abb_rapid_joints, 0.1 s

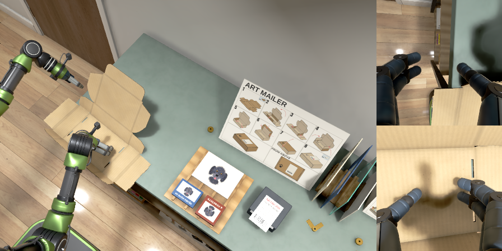R joints -21 11 99 22 -78 106, 584 -31 826, 38 -16 -91, -6 -99 15, 54, tips 0 -36 146, 12 35 146, -12 35 146. L joints 13 40 55 51 -94 72, 737 258 853, 28 -16 -95, -7 -99 15, 55, tips 0 36 146, 12 -36 147, -12 -36 147. Torso joints 583. Base. Camera 306 -663 2207, 36 26 -90, 58 -82 0
T_ROB_R: MoveAbsJ [-20.6,10.6,98.6,21.8,-78.3,105.8], vmax, fine, tool0;
T_ROB_R: g_MoveTo 54.1;
T_ROB_R: Set_thumb [0.0,-36.0,145.5];
T_ROB_R: Set_index [11.5,35.2,146.1];
T_ROB_R: Set_middle [-11.5,35.2,146.4];
T_ROB_L: MoveAbsJ [13.4,40.3,54.7,51.1,-93.8,71.6], vmax, fine, tool0;
T_ROB_L: g_MoveTo 55.1;
T_ROB_L: Set_thumb [0.0,36.4,145.6];
T_ROB_L: Set_index [11.5,-36.0,146.8];
T_ROB_L: Set_middle [-11.5,-35.6,146.6];
Set_torso [582.8];
Set_base [0.0,0.0,0.0];

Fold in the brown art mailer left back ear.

T_ROB_R: MoveAbsJ [-21.1,10.7,96.8,20.6,-78.0,105.7], vmax, fine, tool0;
T_ROB_R: g_MoveTo 65.4;
T_ROB_R: Set_thumb [0.0,-46.5,146.6];
T_ROB_R: Set_index [11.5,35.5,146.2];
T_ROB_R: Set_middle [-11.5,34.9,146.4];
T_ROB_L: MoveAbsJ [10.2,38.2,54.9,50.4,-90.2,71.9], vmax, fine, tool0;
T_ROB_L: g_MoveTo 55.3;
T_ROB_L: Set_thumb [0.0,36.0,145.6];
T_ROB_L: Set_index [11.5,-35.1,146.3];
T_ROB_L: Set_middle [-11.5,-34.9,146.4];
Set_torso [581.9];
